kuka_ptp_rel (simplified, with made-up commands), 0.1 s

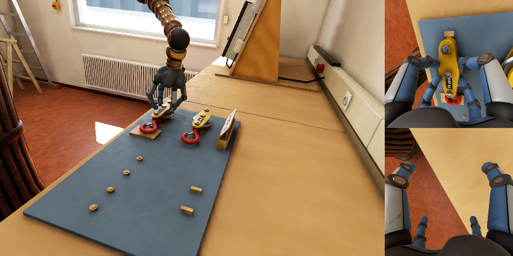R joints 1 98 86 120 82 90 139, 353 -669 1252, 1 -1 -100, 17 -99 1, 195, tips 0 -110 179, 109 0 179, 0 109 179, -109 0 179. L joints 57 90 -113 114 -92 75 89, 549 298 1020, -16 2 -99, 83 54 -13, 56, tips 0 39 177, 37 -7 177, 6 -36 177, -40 5 177. Torso joints 494. Base. Camera 771 -603 1416, -9 88 -47, 99 15 8

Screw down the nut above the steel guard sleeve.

L: PTP_REL {A1 -0.34, A2 -0.10, A3 -0.03, A4 -0.60, A5 0.56, A6 0.34, A7 -0.37}
L: GRIP(40.9)
